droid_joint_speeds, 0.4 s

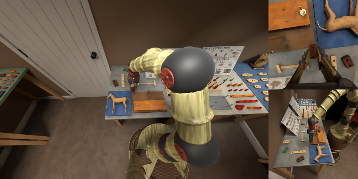R joints -23 3 32 101 0 43 26, 489 197 94, 1 1 -100, 6 100 1, 25. Torso joints 175. Base. Head 0 58. Camera 45 194 801, 52 0 -85, 0 -100 0

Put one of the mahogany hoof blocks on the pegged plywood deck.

[0.10, -0.55, 0.08, 0.58, 0.01, -0.13, -0.24, 0.88, 0.000, 0.000, 0.000, 0.000, 0.00, 0.00]
